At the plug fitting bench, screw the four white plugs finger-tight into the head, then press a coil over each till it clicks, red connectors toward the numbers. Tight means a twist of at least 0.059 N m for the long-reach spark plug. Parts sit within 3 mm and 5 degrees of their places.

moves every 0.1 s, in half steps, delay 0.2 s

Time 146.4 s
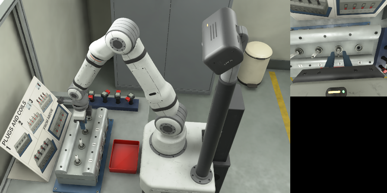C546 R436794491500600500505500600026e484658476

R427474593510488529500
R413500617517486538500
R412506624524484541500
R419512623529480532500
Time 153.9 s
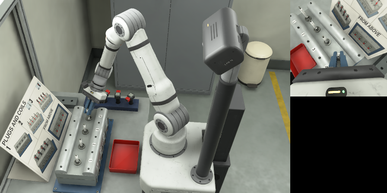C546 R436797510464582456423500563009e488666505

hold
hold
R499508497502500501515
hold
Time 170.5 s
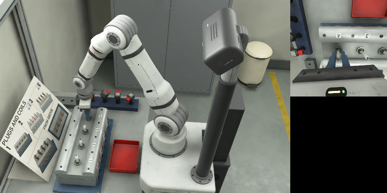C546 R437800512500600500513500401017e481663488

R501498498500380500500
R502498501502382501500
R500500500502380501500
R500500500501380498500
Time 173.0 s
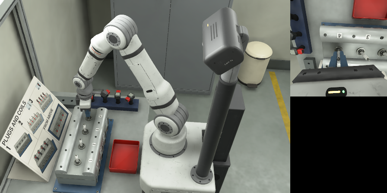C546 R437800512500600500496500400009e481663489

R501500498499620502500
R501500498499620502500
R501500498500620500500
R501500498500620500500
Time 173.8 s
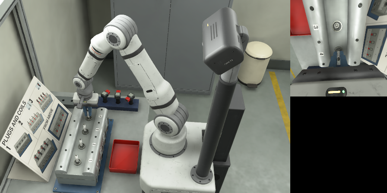C546 R437800512500600500401500514009e481663489

R499500497499618502500
R499500497499620502500
R499500497499620502500
R498500499499620502500
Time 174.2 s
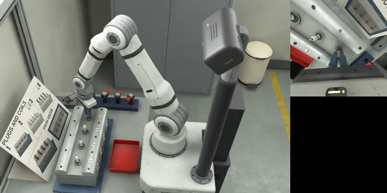C546 R437800512501600500444500583009e481663489

R498500499499612502514
R498500499500572500508
R498500499500522500500
R500500500502458501500
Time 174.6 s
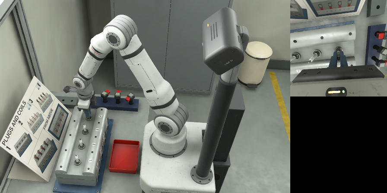C546 R437800512501600500519500598010e481663489

R502500501501410503500
R500498500500386500500
R500498500500382500500
R500500500500380500500
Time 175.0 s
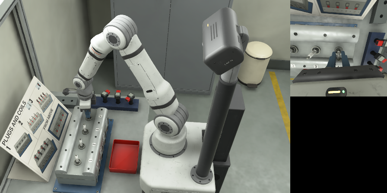C546 R438800512500600500484500599017e481663489

R502500501500380500500
R500500500501380498500
R498500499501380498500
R500500500500380500500
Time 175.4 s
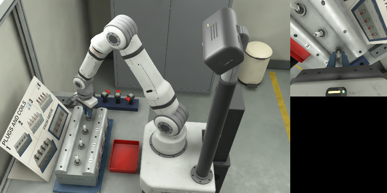C546 R437800512500600500417500555017e481663489

R500500500500382500500
R502500501500382500500
R500500500500380500500
R500500500500380500500
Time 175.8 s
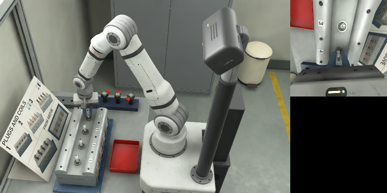C546 R437800512500600500403500476017e481663489

R500498500501380498500
R500498500501382498500
R500500500500382500500
R500500500500380500500
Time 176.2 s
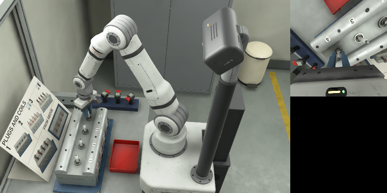C546 R437800512500600500453500412017e481663489

R501500498500380500500
R501500498500380500500
R500500500500382500500
R502500501502382501500
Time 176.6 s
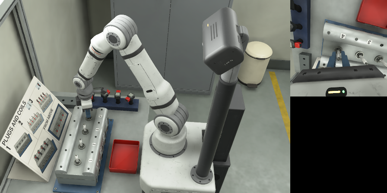C546 R437800511500600500534500406017e481663489

R500498500502380501500
R500498500500380500500
R499500502501380498500
R500502500501382498500
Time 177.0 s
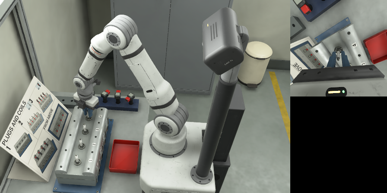C546 R437800511500600500592500461017e481663489

R501500498500388500483
R501498498500426500500
R502498501500468500500
R500500500
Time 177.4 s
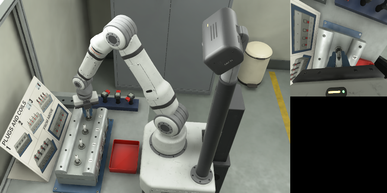C546 R437800511500600500592500538017e481663489

hold
hold
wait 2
R500500500499546502500
R500500500499592502500
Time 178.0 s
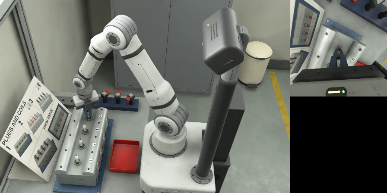C546 R437800512501600500590500544009e481663489

R500500500500618500500
R500500500500618500500
R500500500500620500500
R500500500500620500500
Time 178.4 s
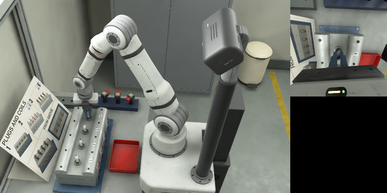C546 R437800512500600500600500495009e481663489

R500500500500620500500
R500500500499620502500
R500500500499620502500
R500500500500620500500
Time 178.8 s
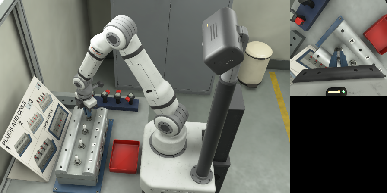C546 R437800512500600500563500423009e481663489

R501500498500620500500
R501500498499620502500
R501500498499618502500
R501500498499618502500
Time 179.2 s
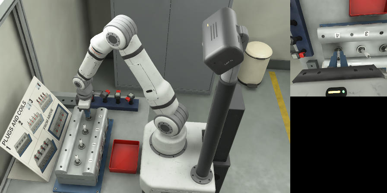C546 R437800512500600500485500401009e481663489

R501500498500620500500
R501500498500620500500
R501500498499620502500
R501500498499620502500
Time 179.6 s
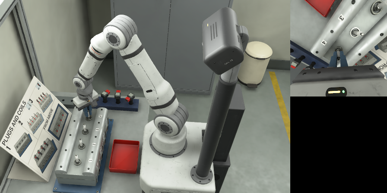C546 R437800512500600500417500444009e481663489

R501500498499620502500
R499500497500620500500
R499500497500620500500
R499500497499618502500
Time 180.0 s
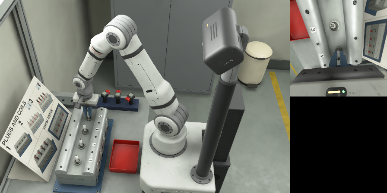C546 R437800512500600500403500524009e481663489

R499500497499618502500
R499500497499620502500
R498500499499620502500
R498500499499612502515
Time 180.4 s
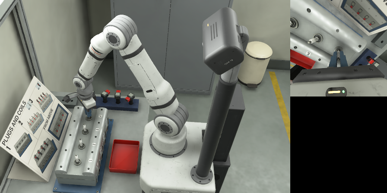C546 R438801512501600500452500588009e481663489

R498500499500572500508
R498500499502522501500
R500500500502458501500
R500500500500410500500
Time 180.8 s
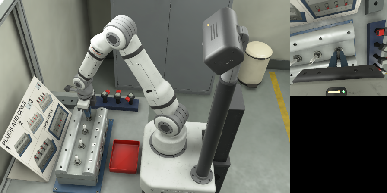C546 R437801512501600500522500597014e481663489

R500500500500386500500
R500500500500382500500
R500500500500380500500
R500500500500380500500
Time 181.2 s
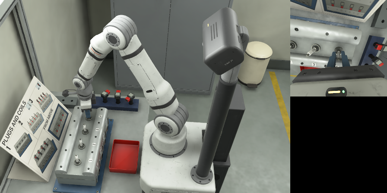C546 R437801512500600500474500597017e481663489

R500500500500380500500
R500500500500380500500
R500498500500380500500
R500498500501382498500
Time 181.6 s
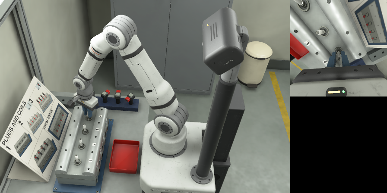C546 R437801512500600500411500546017e481663489

R500500500501382498500
R500500500500380500500
R500500500500380500500
R502500501500380500500
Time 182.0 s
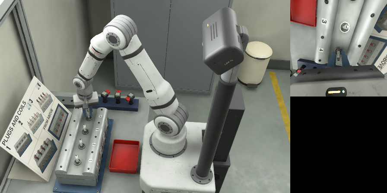C546 R437801512500600500410500456017e481663489

R500500500501382498500
R500500500500382500500
R500500500500380500500
R502500501500380500500
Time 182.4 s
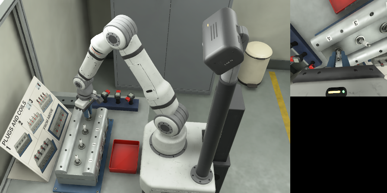C546 R437801512500600500462500407017e481663489

R500498500502380501500
R500498500502382501500
R501500498501382498500
R500500500501380498500
